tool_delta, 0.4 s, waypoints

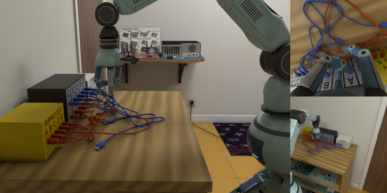R -117 233 905, 0 100 -1, -78 -1 -63, 31, tips 0 28 102, 19 10 147, -18 10 147. Base. Camera 1160, 0 26 96, 100 1 0

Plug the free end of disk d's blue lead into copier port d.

R520492545495500502501t500500500i500500500m500500500 B500500500
